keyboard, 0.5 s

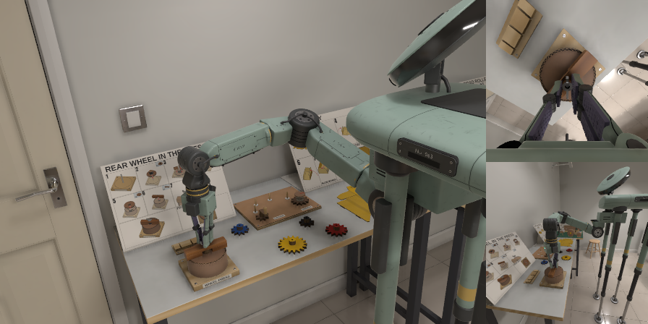R -168 629 968, -1 100 0, 91 1 -41, 16. Base. Camera 743, -3 38 92, 100 8 0

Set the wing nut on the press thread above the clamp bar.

> s1 q10 z32
